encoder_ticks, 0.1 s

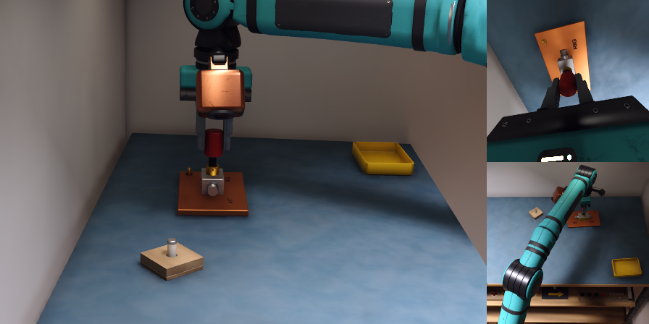R joints 31 37 54 0 89 -120, 873 -486 893, 0 0 -100, -100 2 0, 29. Camera 950 759 1278, -10 -94 -32, -100 9 4
2400,2468,2664,2050,3058,681,29

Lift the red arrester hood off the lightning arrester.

2405,2454,2659,2051,3076,802,0
